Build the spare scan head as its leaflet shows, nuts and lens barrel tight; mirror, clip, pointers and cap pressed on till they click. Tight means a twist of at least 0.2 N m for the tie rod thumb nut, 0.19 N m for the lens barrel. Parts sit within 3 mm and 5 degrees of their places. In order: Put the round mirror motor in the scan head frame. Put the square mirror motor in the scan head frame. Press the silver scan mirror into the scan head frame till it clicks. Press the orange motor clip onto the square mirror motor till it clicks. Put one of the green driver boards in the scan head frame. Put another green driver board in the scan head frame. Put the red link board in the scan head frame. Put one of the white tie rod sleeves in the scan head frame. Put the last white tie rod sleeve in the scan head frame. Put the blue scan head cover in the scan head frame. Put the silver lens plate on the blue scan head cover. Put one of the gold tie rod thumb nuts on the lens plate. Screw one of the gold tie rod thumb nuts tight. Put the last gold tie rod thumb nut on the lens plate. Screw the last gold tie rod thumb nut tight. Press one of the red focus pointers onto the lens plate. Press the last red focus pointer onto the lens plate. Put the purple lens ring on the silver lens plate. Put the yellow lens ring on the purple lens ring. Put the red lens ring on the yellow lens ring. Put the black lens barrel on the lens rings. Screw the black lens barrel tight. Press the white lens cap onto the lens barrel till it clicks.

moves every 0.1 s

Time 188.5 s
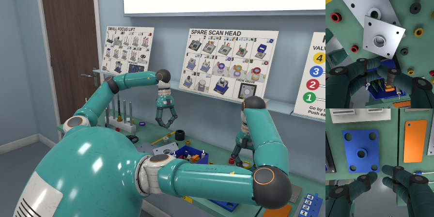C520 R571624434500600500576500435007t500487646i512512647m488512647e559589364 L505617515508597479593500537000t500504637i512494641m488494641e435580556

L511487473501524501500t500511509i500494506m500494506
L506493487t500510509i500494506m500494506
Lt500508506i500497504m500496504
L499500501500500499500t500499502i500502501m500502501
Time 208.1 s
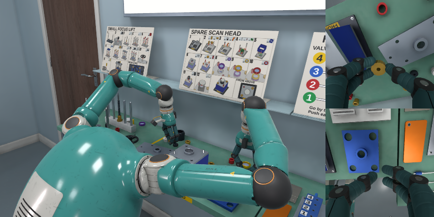C520 R571624434500600500576500435007t500487646i512512647m488512647e559589364 L509629501514599507454500589016t500517645i512485646m488483647e442568546

L513479453498511503500
L506480458496521507500
L501483466496525508500
L499490475498522507500
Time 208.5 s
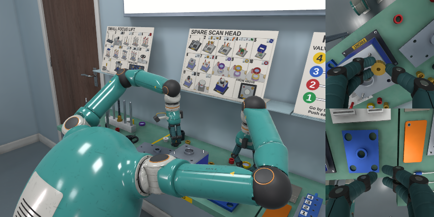C520 R571624434500600500576500435007t500487646i512512647m488512647e559589364 L511621484506600500482501598016t500517645i512485646m488483647e454565536

L499503484499515505500
L500511491499509503500
L500509497
hold
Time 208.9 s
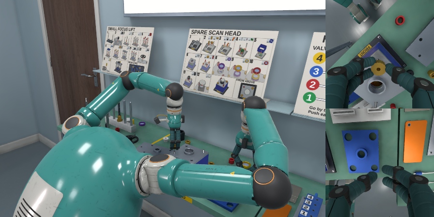C520 R571624434500600500576500435007t500487646i512512647m488512647e559589364 L511624481502600499493501600016t500517645i512485646m488483647e458568534

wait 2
L500500500
L500502499500500499500
L501504498500500498500
L501505498499500498500
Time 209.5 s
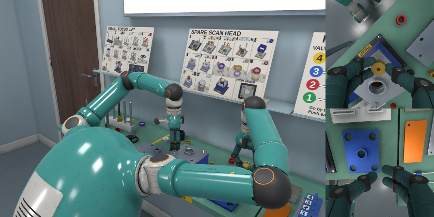C520 R571624434500600500576500435007t500487646i512512647m488512647e559589364 L511625480503600499493501600016t500517645i512485646m488483647e458568534

L500505499499500498500
L500505500500500499500
L500505500
L500505500
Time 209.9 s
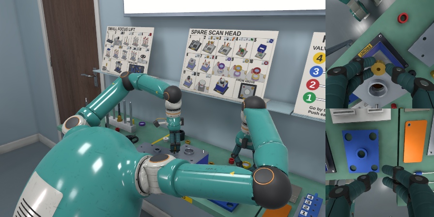C520 R571624434500600500576500435007t500487646i512512647m488512647e559589364 L511627480505600499493502600016t500517645i512485646m488483647e458569535

L500505500
L500505500
L500505500
hold
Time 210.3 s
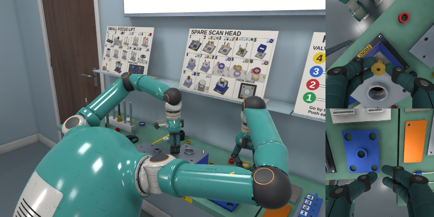C520 R571624434500600500576500435007t500487646i512512647m488512647e559589364 L511629480505600499493502600016t500517645i512485646m488483647e458570535

hold
L500500500
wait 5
L500501500500502501500t500493497i500505498m500507497
L501501500501508501500t500498500i500501500m500502500
L501501500501525502500t500499500m500501500
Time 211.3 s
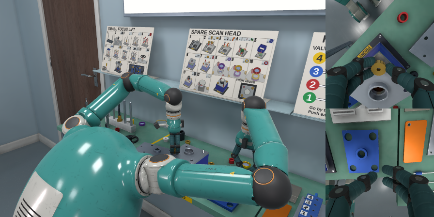C520 R571624434500600500576500435007t500487646i512512647m488512647e559589364 L511629480504600499498501600017t500518645i512485646m488483646e459570535

L502501500501543502500t500499500i500501500
L502501500501554502500m500501500
L502500500501557501500
L501500499501558500500
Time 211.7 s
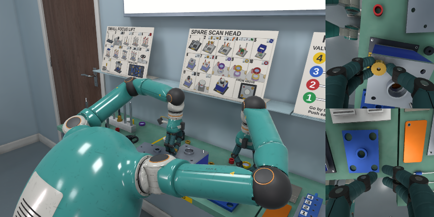C520 R571624434500600500576500435007t500487646i512512647m488512647e559589364 L512629480501600499565500576019t500518646i512483647m488483647e463577536

L501501499501558500500t500498499i500503499
L501501499501558500500t500497499i500504499m500502499
L500500499500559500500e505511501
L500500499500558500500t500497499i500505499
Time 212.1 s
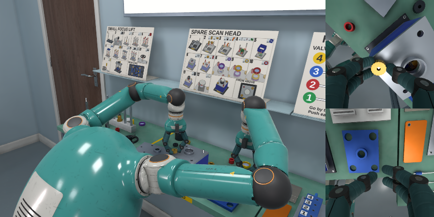C520 R571624434500600500576500435007t500487646i512512647m488512647e559589364 L512629480501600500600499500018t500518645i512483647m488483647e466583537

L500500498500558500500t500496499
L500500499500559500500i500505498e504509500
L499500499500559500500e500500500
L499500499500558500500i500506498m500503500
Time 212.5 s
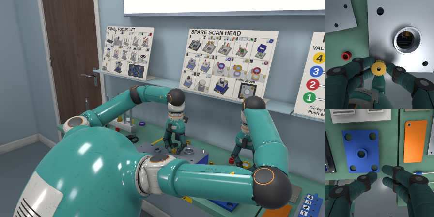C520 R571624434500600500576500435007t500487646i512512647m488512647e559589364 L512629480501600500565499424018t500518646i512484646m488483647e467586537

L499500499500559500500t500495498i500506498e499498500
L499500499500558500500m500503499e499498500
L499500499500558500500i500507498e499498500
L499500500500559500500t500495498e498499502
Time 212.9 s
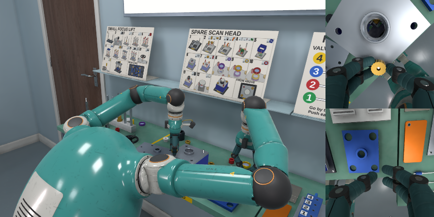C520 R571624434500600500576500435007t500487646i512512647m488512647e559589364 L512629479501600500484500401017t500518645i512484646m488483647e467586537

L499500500500558500500i500508497
L499500500500558500500e499500501
L499500500500559500500t500494498i500508497e499498500
L499499500500559500500i500508497m500504499e500500500
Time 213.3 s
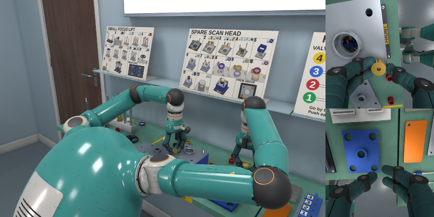C520 R571624434500600500576500435007t500487646i512512647m488512647e559589364 L511629480501600500415501448017t500518645i512484646m488483647e467586537

L499500501500559501500e500500500
L500500501500558500500i500509497
L500499501500558500500t500494498
L500500501500559500500e504510500
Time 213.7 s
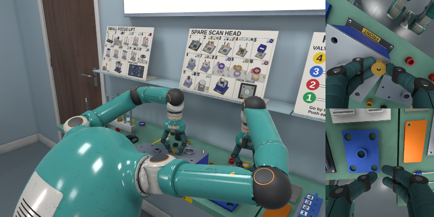C520 R571624434500600500576500435007t500487646i512512647m488512647e559589364 L511629480501600499402501520017t500518645i512484646m488483647e468589537

L500500500500555500500t500493498i500509497
L500499500500534500500i500509497
L500500500500513500500m500504499
Li500510497
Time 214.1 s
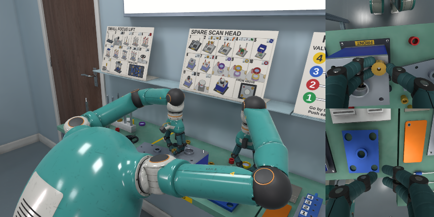C520 R571624434500600500576500435007t500487646i512512647m488512647e559589364 L511629480501600499433501574017t500518645i512485646m488484647e468591537

hold
L500499500500499500500t500496498i500506497m500500499
L500499500500497500500i500505497m500499499
L499499500500492500500t500497498i500504497m500499499
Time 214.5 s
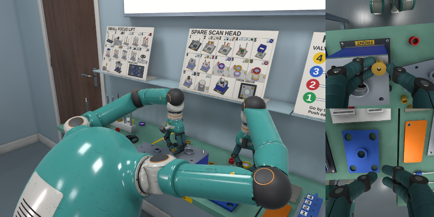C520 R571624434500600500576500435007t500487646i512512647m488512647e559589364 L512629480501600499433501574017t500518645i512485646m488483647e468591537

L499499500500475500500i500504497m500499499
L500499499500457500500t500498498m500499500
L500499500500447500500i500503498
L500499500500444500500t500499499i500502499m500499500e494485500
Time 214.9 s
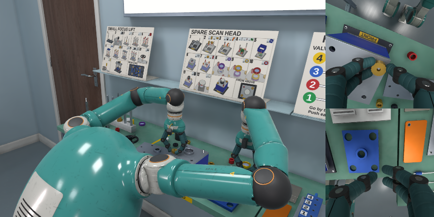C520 R571624434500600500576500435007t500487646i512512647m488512647e559589364 L511629480501600500404501528019t500518644i512485645m488481646e467588537

L500499500500442500500t500499499i500501499m500499500
L500499500500441500500
L500500500500442500500t500499500i500501500
L501500501500442500500t500500501i500501500e494484497
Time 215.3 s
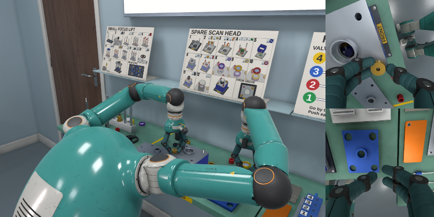C520 R571624434500600500576500435007t500487646i512512647m488512647e559589364 L511629479501600500411501455020t500518644i512484644m488480646e465582537

L500500501500442500500i500500501
L500500501500441500500t500501500
L500500500500442500500i500500501e493483496
L501500500500442500500t500501500
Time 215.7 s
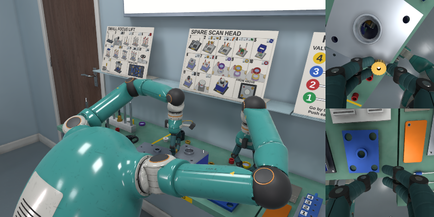C520 R571624434500600500576500435007t500487646i512512647m488512647e559589364 L512629479501600500487500401022t500520644i512483646m488480646e463575535

L501500500500442500500i500500499
L501500501500442500500i500500499
L501500501500441499500e492482493
L500500501500442499500e494487495
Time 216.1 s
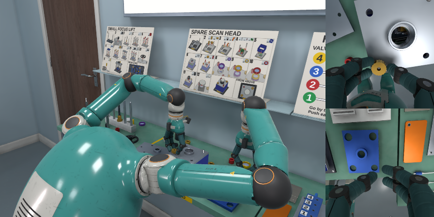C520 R571624434500600500576500435007t500487646i512512647m488512647e559589364 L512629479501600500567499426022t500520645i512482645m488480646e460568533

L500500501500442500500i500499501e497494498
L501500501499442500500e500501501
L501500501500442500500i500499501
L500500501500442500500i500499500e499499500
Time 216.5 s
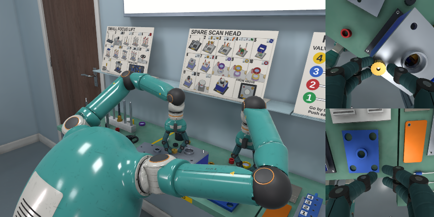C520 R571624434500600500576500435007t500487646i512512647m488512647e559589364 L512629480501600500600499502023t500520645i512481646m488480646e459567532

L499499500500442500500t500501500i500499500
L499500501500442500500i500499500e498499501
L500500501500442500500t500501501e498499501
L500501501500441500500e500501501
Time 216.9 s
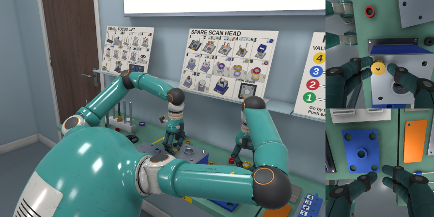C520 R571624434500600500576500435007t500487646i512512647m488512647e559589364 L512629480501600500563500577024t500521645i512480646m488480646e458566532

L499500500500442500500
L499500500500442500500
L499499500500442500500
L499500500500446500500
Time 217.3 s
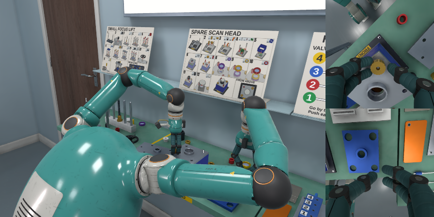C520 R571624434500600500576500435007t500487646i512512647m488512647e559589364 L512629480501600500483500598025t500522646i512480646m488480646e456561529

L499500500500466500500
L500500500500487500500
hold
hold
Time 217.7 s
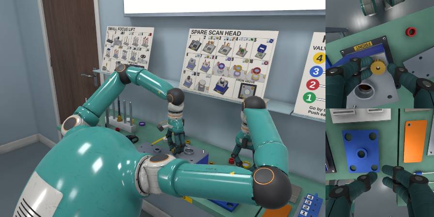C520 R571624434500600500576500435007t500487646i512512647m488512647e559589364 L511629480500600500453500589025t500522646i512480646m488480646e455559527

L500500500500502499500t500496500i500499500m500503500
L500500500500508499500t500496499i500502500m500501500
L500500500500525500500t500490496i500508498m500507498e507518513
L500500500500542501500t500485494i500513496m500511496e512528517
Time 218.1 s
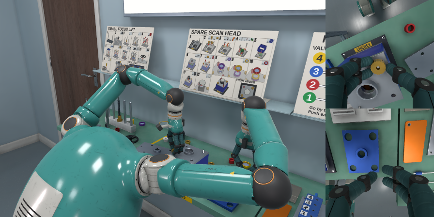C520 R571624434500600500576500435007t500487646i512512647m488512647e559589364 L511629480501600500469500595019t500518645i512481646m488482646e456562530

L501500500500552500500t500487495i500511497e513532517
L501500499500556500500
L501500499500557500500t500489496i500509497m500509497
L501500499500557500500t500490497i500508498m500508498
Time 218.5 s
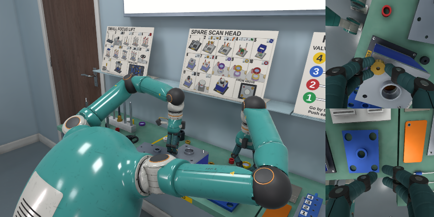C520 R571624434500600500576500435007t500487646i512512647m488512647e559589364 L512629480501600499547500588016t500516644i512483646m488483645e461573535

L500500499500557500500i500507498m500507498
L500500498500557500500t500491497i500506498
L500500498501557500500t500492497m500506498e504508501
L500500499501557499500t500493497i500504498m500504498
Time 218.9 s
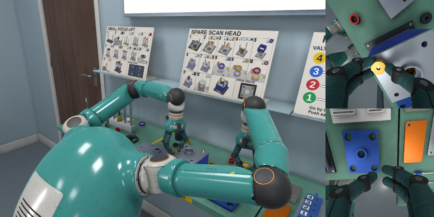C520 R571624434500600500576500435007t500487646i512512647m488512647e559589364 L512629480501600499597499524016t500517645i512483646m488483646e464579536

L499500498500557500500t500494498i500504499m500504499
L499500499500557500500m500503499
L499500499500557500500e505512501
L499500499501557500500i500504499
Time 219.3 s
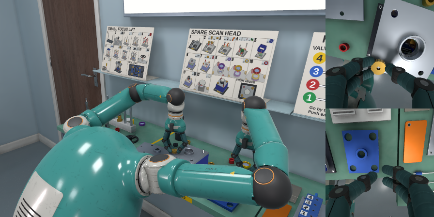C520 R571624434500600500576500435007t500487646i512512647m488512647e559589364 L512629480501600499588498452017t500517645i512483646m488483646e466584537

L499500499501557500500e504509500
L499500499500557500500e500500500
L499500499500558500500t500495498
L499500500500557500500e500502501
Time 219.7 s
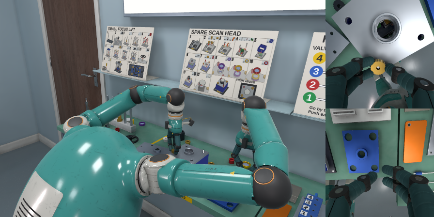C520 R571624434500600500576500435007t500487646i512512647m488512647e559589364 L512629479501600500512499401017t500517645i512483646m488483646e467587537

L499501500500557500500e498498501
L499500500500557499500e497495501
L499500500500557500500
L499500501500557500500e500500500
